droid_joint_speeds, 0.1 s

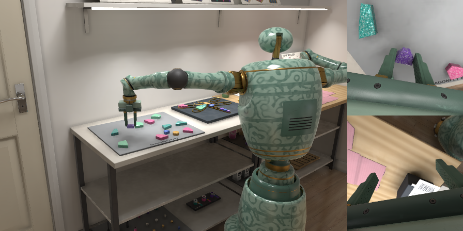R joints 73 84 -43 123 -133 133 109, 399 -401 152, 0 0 -100, -87 49 0, 110. L joints 75 113 -79 79 131 -91 -20, 240 725 75, 0 1 -100, -22 -98 0, 33. Torso joints 214. Base. Camera -1272 909 638, 91 -25 -32, -26 -97 0

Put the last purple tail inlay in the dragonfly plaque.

[0.00, -0.01, 0.00, 0.00, -0.01, 0.01, 0.00, 0.00, 0.03, 0.04, 0.19, 0.83, -0.18, -0.06, 0.07, 0.73, 0.000, 0.000, 0.000, 0.00]
